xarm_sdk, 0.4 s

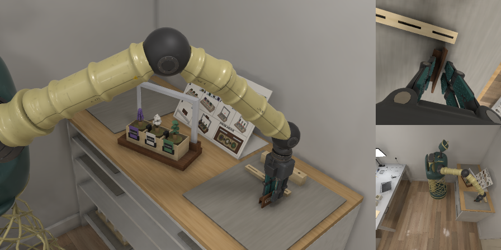R 766 -669 53, 0 0 -100, -3 -100 0, 24. Base. Camera -118 -1201 915, 57 63 -53, 76 -65 4
arm.set_servo_cartesian([765.9, -669.1, 53.4, -179.9, 0.2, -1.5])
arm.set_gripper_position(184)
base.move(0.0, 0.0, 0.0)

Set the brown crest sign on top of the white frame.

arm.set_servo_cartesian([765.5, -669.0, 53.0, -179.9, 0.1, -1.5])
arm.set_gripper_position(2)
base.move(-0.1, 0.0, 0.0)
